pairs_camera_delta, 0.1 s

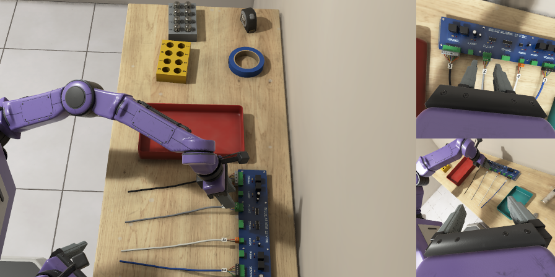R -222 256 1341, 46 -13 88, 72 64 -28, 94. L 55 152 1754, 37 57 73, -2 79 -61, 37. Camera 1559, 4 -60 -80

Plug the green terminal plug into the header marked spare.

R: position x=+0 y=+0 z=+0 | L: position x=+4 y=+15 z=+18 rotation rx=+0.0 ry=-0.3 rz=-0.4 grip=-6
